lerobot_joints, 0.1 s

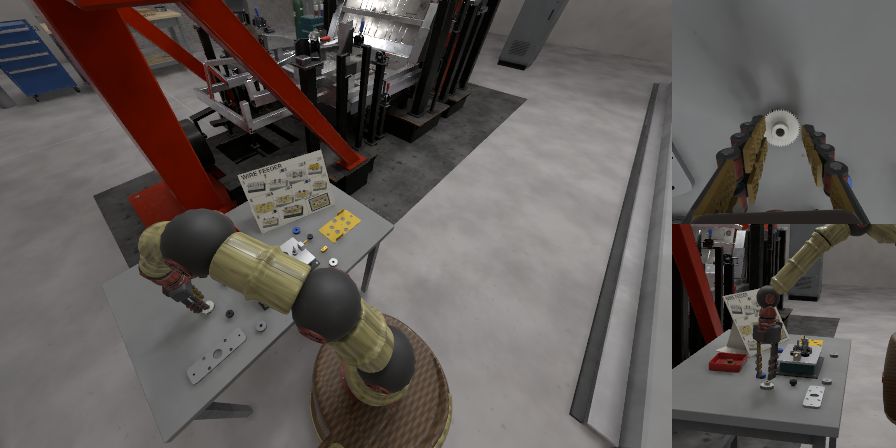R joints -28 34 29 73 0 43 -49, 619 310 60, 0 0 -100, 97 -23 0, 39. Torso joints 257. Base. Camera 36 145 923, 47 -43 -77, -66 -75 1
{"j1.pos": -27.6, "j2.pos": 34.4, "j3.pos": 29.1, "j4.pos": 73.4, "j5.pos": 0.4, "j6.pos": 42.6, "j7.pos": -49.3, "grip.pos": 30, "t1.pos": 256.9, "forward.pos": 0.0, "left.pos": 0.0, "turn_left.pos": 0.0}

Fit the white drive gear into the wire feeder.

{"j1.pos": -27.5, "j2.pos": 34.0, "j3.pos": 29.5, "j4.pos": 74.1, "j5.pos": 0.4, "j6.pos": 41.9, "j7.pos": -49.4, "grip.pos": 30, "t1.pos": 256.9, "forward.pos": 0.0, "left.pos": 0.0, "turn_left.pos": 0.0}
